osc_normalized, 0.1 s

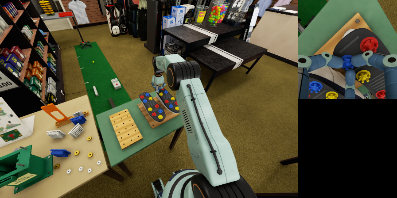R 634 -103 135, -3 -2 -100, -88 -47 4, 18, tips 0 -16 131, 16 7 133, -12 13 133. Base. Camera 46 183 773, 62 -22 -76, -34 -94 0

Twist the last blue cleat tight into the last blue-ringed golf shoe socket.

[-0.014, 0.007, 0.065, 0.005, -0.006, 0.014, 0.63, 0.000, -0.014, -0.001, 0.014, 0.009, -0.001, -0.013, 0.008, 0.001, 0.000, 0.000, 0.000]
